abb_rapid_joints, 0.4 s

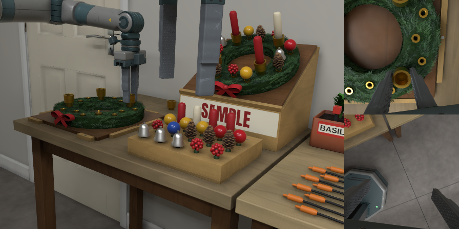R joints -19 124 25 120 -61 76 -140, 457 -393 269, 0 0 -100, 0 -100 0, 128. L joints 91 53 -96 108 -91 84 4, 576 302 76, 0 0 -100, 78 63 0, 35. Torso joints 621. Base. Camera 230 -881 358, 38 89 -26, 92 -38 4
T_ROB_R: MoveAbsJ [-19.3,124.5,25.2,120.5,-60.6,75.8,-139.8], vmax, fine, tool0;
T_ROB_R: g_MoveTo 128.0;
T_ROB_L: MoveAbsJ [91.1,52.7,-96.2,108.2,-91.1,84.5,4.3], vmax, fine, tool0;
T_ROB_L: g_MoveTo 34.5;
Set_torso [620.9];
Set_base [0.0,0.0,0.0];

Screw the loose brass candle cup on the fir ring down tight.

T_ROB_R: MoveAbsJ [-19.3,124.6,25.1,120.5,-60.5,75.7,-139.9], vmax, fine, tool0;
T_ROB_L: MoveAbsJ [91.5,52.7,-96.8,107.9,-90.8,84.3,-57.8], vmax, fine, tool0;
T_ROB_L: g_MoveTo 24.7;
